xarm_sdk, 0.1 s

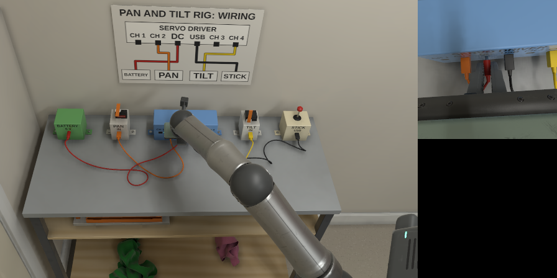R 707 -190 51, 35 -40 -85, -76 -65 0, 10. Camera 88 599 1154, 36 -57 -74, -80 -60 7
arm.set_servo_cartesian([707.1, -190.5, 51.2, -179.8, -32.0, -49.7])
arm.set_gripper_position(81)

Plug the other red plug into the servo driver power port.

arm.set_servo_cartesian([710.9, -196.4, 50.2, -179.8, -32.1, -49.7])
arm.set_gripper_position(1)
